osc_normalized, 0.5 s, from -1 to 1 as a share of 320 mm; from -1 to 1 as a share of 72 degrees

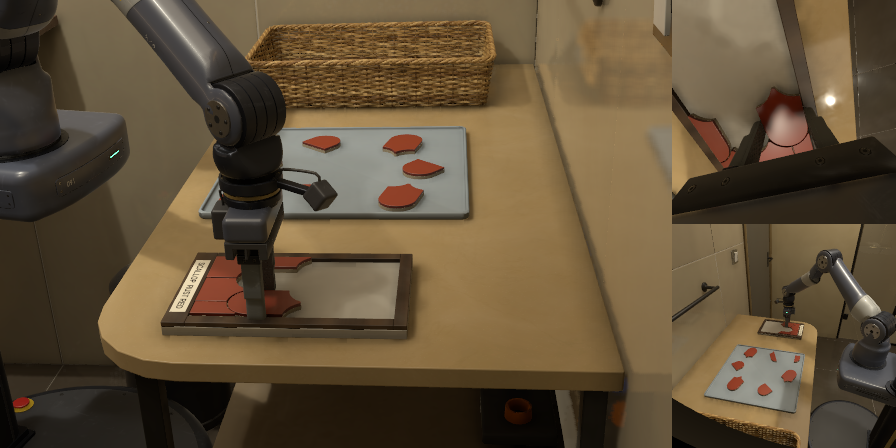R 562 -239 831, -1 1 -100, 21 -98 -1, 55. Base. Camera 971 -1103 1355, -31 85 -42, 95 32 -5

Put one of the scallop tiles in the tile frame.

[-0.001, 0.001, 0.000, -0.003, -0.001, 0.000, -0.28, 0.000, 0.000, 0.000]
